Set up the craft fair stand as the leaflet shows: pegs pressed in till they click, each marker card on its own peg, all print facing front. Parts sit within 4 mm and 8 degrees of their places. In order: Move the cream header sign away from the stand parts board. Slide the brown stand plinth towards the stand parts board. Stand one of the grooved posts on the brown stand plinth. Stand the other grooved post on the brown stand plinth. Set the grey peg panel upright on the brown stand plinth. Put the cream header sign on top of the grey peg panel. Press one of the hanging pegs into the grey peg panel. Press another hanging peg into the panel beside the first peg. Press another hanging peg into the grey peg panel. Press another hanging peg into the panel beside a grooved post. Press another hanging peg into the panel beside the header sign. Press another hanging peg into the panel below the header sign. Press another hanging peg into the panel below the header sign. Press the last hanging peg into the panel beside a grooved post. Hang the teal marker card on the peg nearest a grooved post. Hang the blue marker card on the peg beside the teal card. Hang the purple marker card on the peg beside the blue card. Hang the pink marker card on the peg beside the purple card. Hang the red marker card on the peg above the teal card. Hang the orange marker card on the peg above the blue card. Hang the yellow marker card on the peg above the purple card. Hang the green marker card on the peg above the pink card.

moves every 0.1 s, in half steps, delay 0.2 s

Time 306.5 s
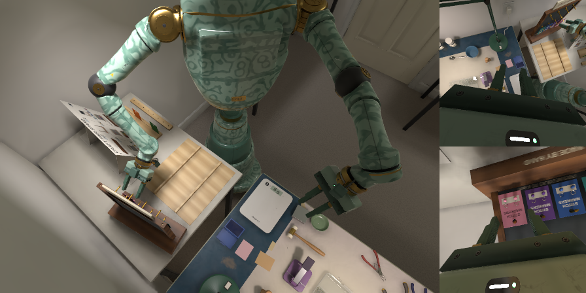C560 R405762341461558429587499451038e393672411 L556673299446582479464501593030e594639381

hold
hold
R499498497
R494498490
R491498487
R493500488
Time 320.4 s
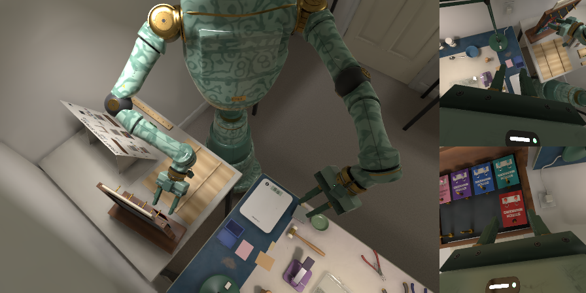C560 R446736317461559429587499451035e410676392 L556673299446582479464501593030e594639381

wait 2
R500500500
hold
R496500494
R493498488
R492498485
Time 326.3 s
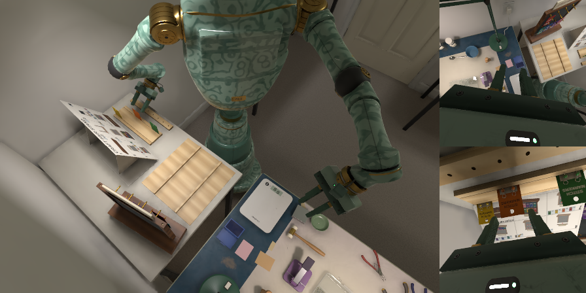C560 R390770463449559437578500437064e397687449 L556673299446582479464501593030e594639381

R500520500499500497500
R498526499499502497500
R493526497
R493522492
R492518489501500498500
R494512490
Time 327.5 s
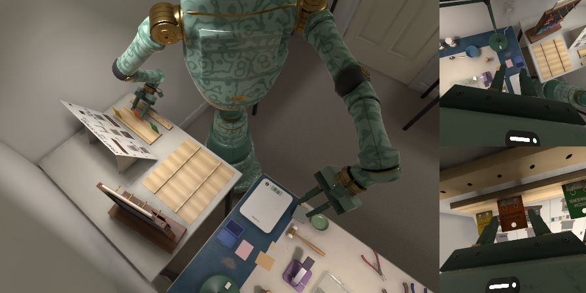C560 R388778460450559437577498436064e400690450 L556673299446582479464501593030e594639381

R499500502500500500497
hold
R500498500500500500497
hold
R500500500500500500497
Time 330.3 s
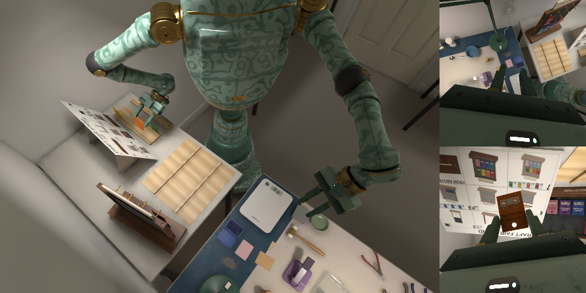C560 R408746418439551439579528445055e386672435 L556673299446582479464501593030e594639381

R541490404506496512500
R540490402503496508500
R540492402502494505500
R541492400502494501500
R538490401500496496500e522510453
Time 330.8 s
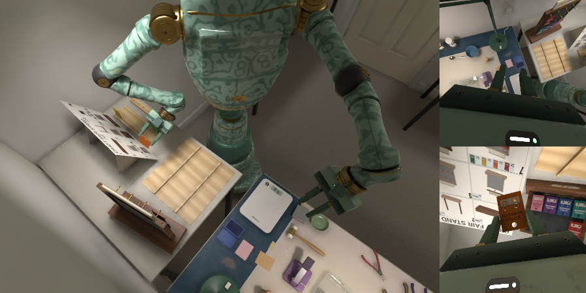C560 R420743388437548439578539450055e391678427 L556673299446582479464501593030e594639381

R536492400497496492500e520504452
R536492400495496487500
R536494400492498479500
R535494397491498472500
R534494396489498468500
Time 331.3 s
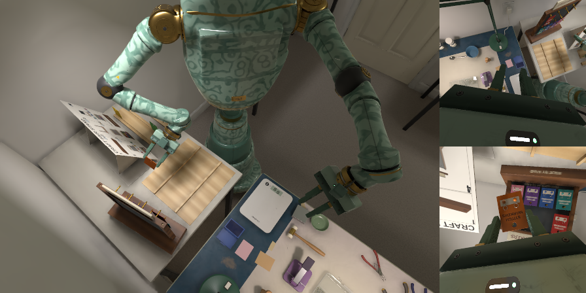C560 R430741361444552435583527450055e397680415 L556673299446582479464501593030e594639381

R534494396488498465500
R525496401490498469500
R509502407491498476500
R496508425494498484500
R487508452497498492500
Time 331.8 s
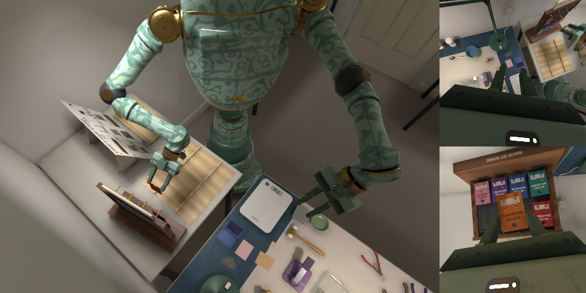C560 R436741334459559430587501450055e401681409 L556673299446582479464501593030e594639381

R486506473
R491504487498500499500
R494502493
R497502496
hold
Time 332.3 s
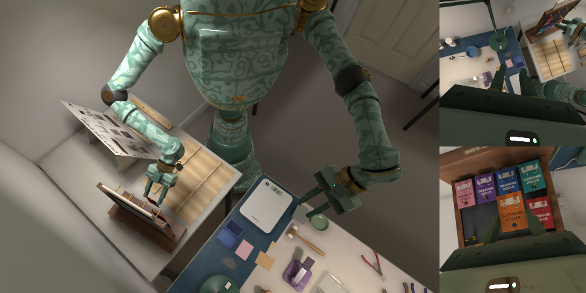C560 R433742327461559429587499450055e402681407 L556673299446582479464501593030e594639381

hold
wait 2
R498486499
R496476498501502498500
R494478493
R493484488
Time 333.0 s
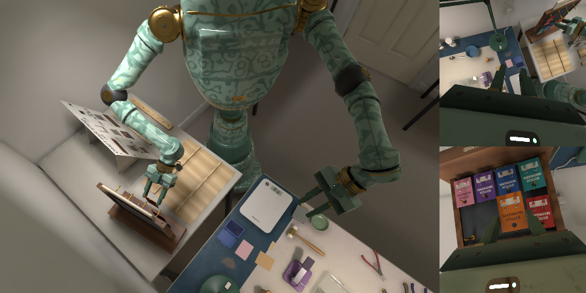C560 R433740327461559430587498450055e401680407 L556673299446582479464501593030e594639381

R490492484
R490496484
R493500488
R494502490e500494491
R496502494e499494493
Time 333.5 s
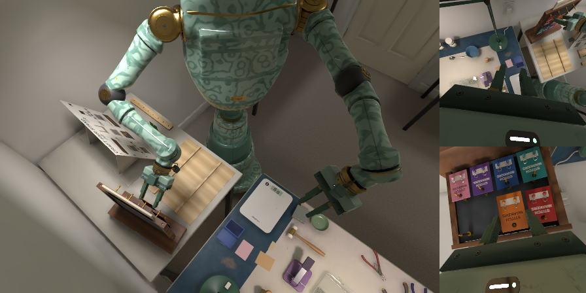C560 R430738323460559430586498450055e401679406 L556673299446582479464501593030e594639381

hold
hold
hold
R500498500500500500510
R500498500500500500507
hold
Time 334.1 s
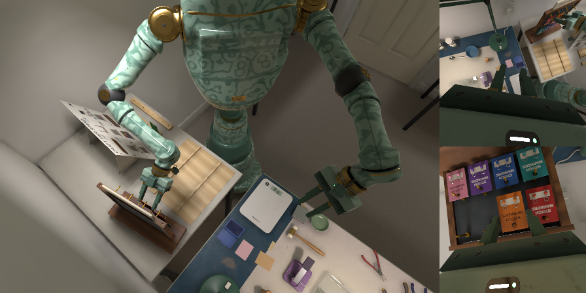C560 R430738322460559430586498450055e401678405 L556673299446582479464501593030e594639381

R499500502
hold
hold
R505496509
R512488521499498502500
R513488524
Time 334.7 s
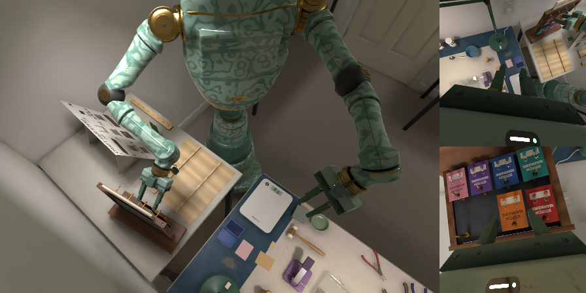C560 R430738323460559430586498450062e401678405 L556673299446582479464501593030e594639381

hold
hold
hold
hold
hold
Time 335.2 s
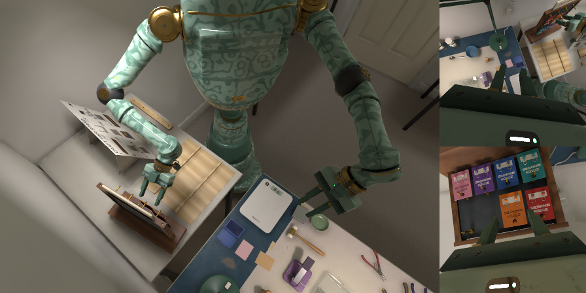C560 R432737326461559429587499451062e400677406 L556673299446582479464501593030e594639381

R500498500500500500460
R500498500500500500460
R500498500500500500460
R501498503500500500490
R500498500
R496500494
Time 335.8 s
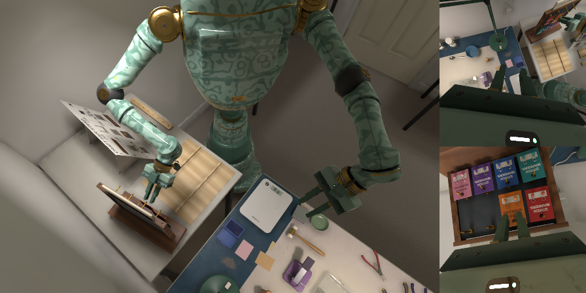C560 R432737326461559429587499451016e400677406 L556673299446582479464501593030e594639381

R493500488
R491500487
R493498488
R494498490
R494500493
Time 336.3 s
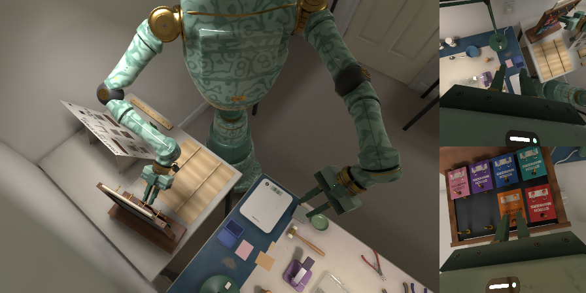C560 R430737323460559429587499450016e400677405 L556673299446582479464501593030e594639381

R497500496
R503498504
R513498524
R522502548
R512504568
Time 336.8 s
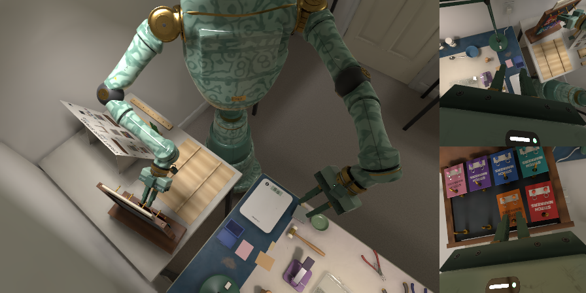C560 R431737323461559429587499450016e400677406 L556673299446582479464500593030e594639381

R495508582500502500500
R474512592500504500500
R457516595
R450516596499504502500
R452516597501504503500
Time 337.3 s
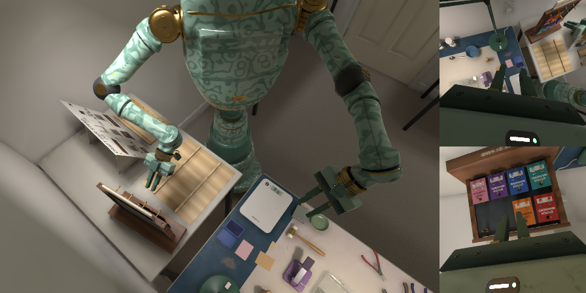C560 R429739343460559430586498449016e392674416 L556673299446582479464500593030e594639381

R452516597502504501500
R450516596500504500500
R450516596500504500500
R450516596499504502500
R450516596499504502500
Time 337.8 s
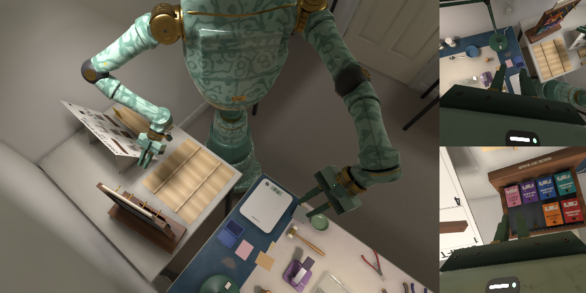C560 R415743369458559431585499447016e384665427 L556673299446582479464500593030e594639381

R452516597500504500500
R453516595500504500500
R450516596501504503500
R450516596501504503500
R452516597
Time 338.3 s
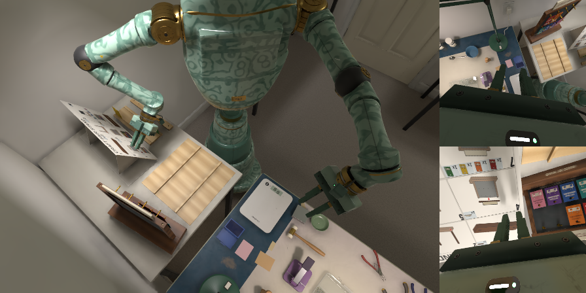C560 R402748395455559433583499444016e380659434 L556673299446582479464501593030e594639381

R452516597500504500500
R450516596
R451516594500504500500
R452516597e505516518
R453514595501504503500
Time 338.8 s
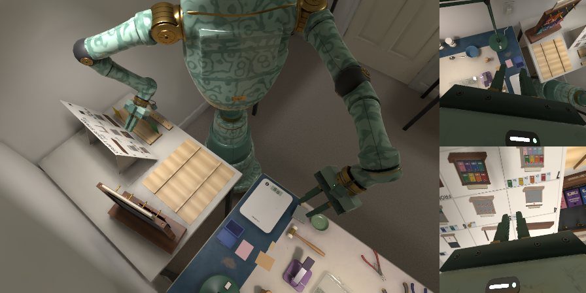C560 R389752421453559434581499442016e380659440 L556673299446582479464501593030e594639381

R452514592
R450516596500504500500
R452516597500504500500
R453516595502504501500
R452518592502504501500
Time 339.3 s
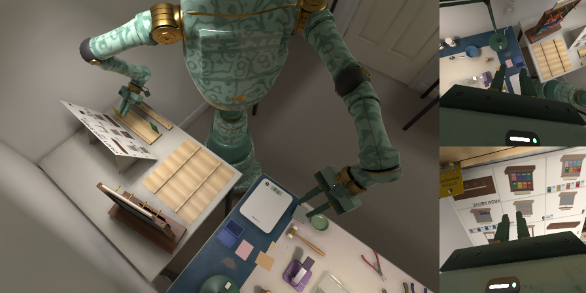C560 R374757449451558435580499439016e382665448 L556673299446582479464501593030e594639381

R455532576500504500500
R460544556500504500500
R473544529
R486536507
R494524493
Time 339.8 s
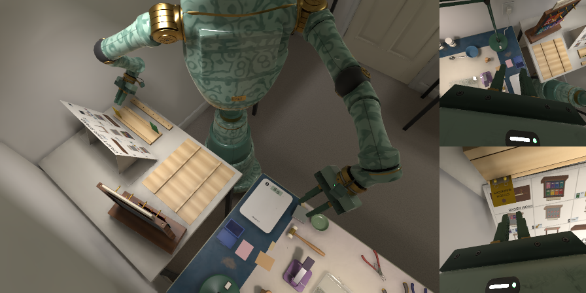C560 R363766467450558436578499438016e390675459 L556673299446582479464501593030e594639381

R498514495
R499508497
R500504500
hold
R500500500
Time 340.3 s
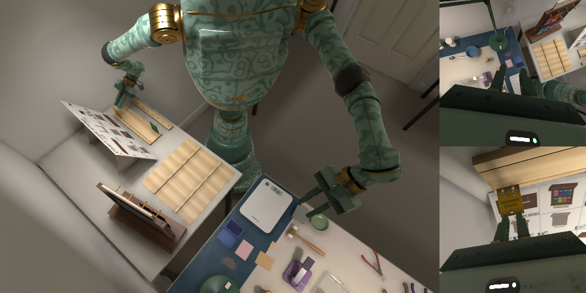C560 R363770466449559437578500437016e391678459 L556673299446582479464501593030e594639381

hold
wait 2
R500500500500500500540
R500500500500500500540
R500498500500500500533
hold
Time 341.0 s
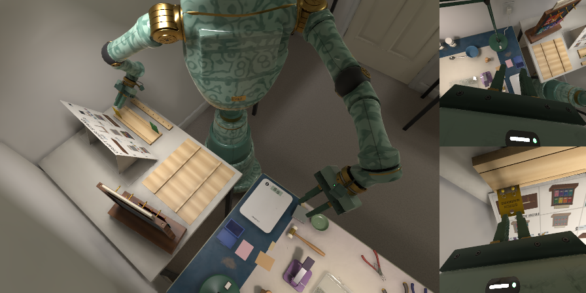C560 R363770466449559437578500437046e391678459 L556673299446582479464501593030e594639381

R499500502
hold
R500506500
R498518499
R496528498498500499500
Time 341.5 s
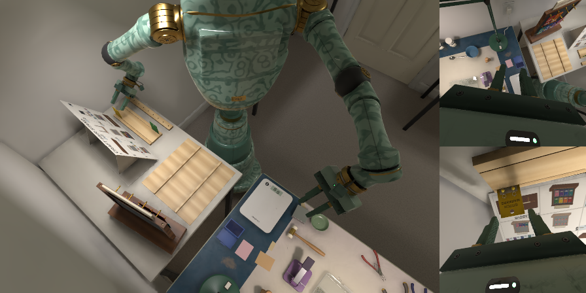C560 R362771466449559437578500437063e392678459 L556673299446582479464501593030e594639381

R495528496
R493522492
R490516489500502500500
R494510490
hold
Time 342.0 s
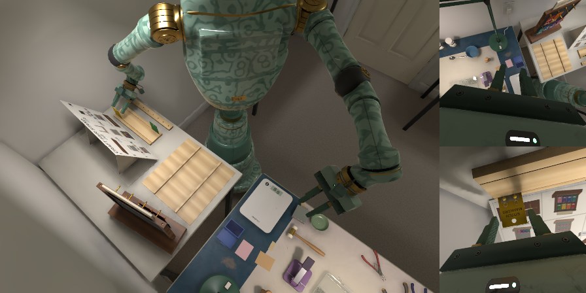C560 R361777464449558436578499437063e396683461 L556673299446582479464501593030e594639381

hold
R500500500
hold
R500500500500500500497
R499500502500500500496
hold
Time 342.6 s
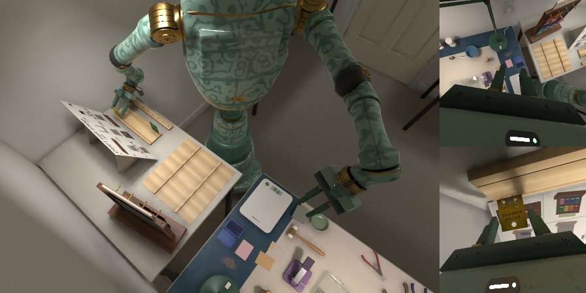C560 R360778464449558437577499437059e397684461 L556673299446582479464501593030e594639381

R500498500500500500497
hold
R500500500500500500497
hold
hold
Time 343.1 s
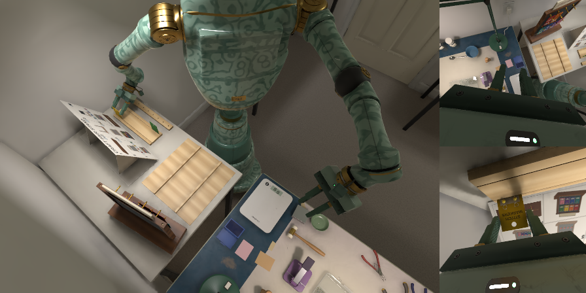C560 R360778464449558437577499437055e397684461 L556673299446582479464501593030e594639381

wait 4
R500492500
R501476503e483484485
R501452503e466466477
R505430504502500501500e455448474
R508414502e450436470
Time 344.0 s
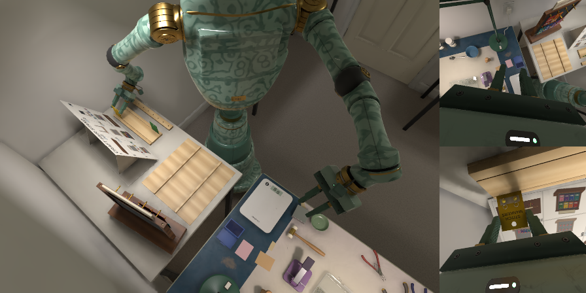C560 R361771464449559437577499437055e393680458 L556673299446582479464501593030e594639381

R512406499501498503500
R522414482502500501500
R537434454504502502500
R550458431504502502500
R558476419504502500500
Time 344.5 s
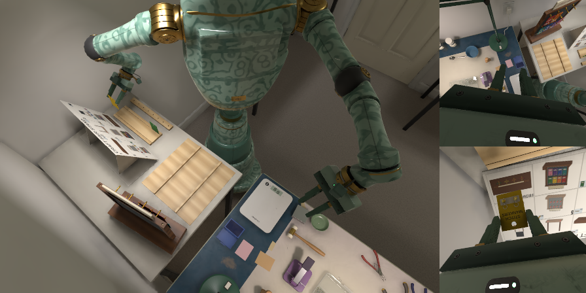C560 R366751460448560440576502436055e381661449 L556673299446582479464501593030e594639381

R559486417504502500500
R559490417504502500500
R559490417504504500500
R558488415506504501500
R558488415506504501500
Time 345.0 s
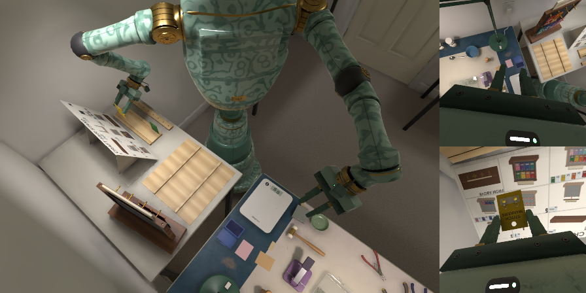C560 R383746436445563446574506433055e378653440 L556673299446582479464501593030e594639381

R559488417506504501500
R558488419504504500500
R558490419504502500500
R559490417506502501500
R559488417506504501500
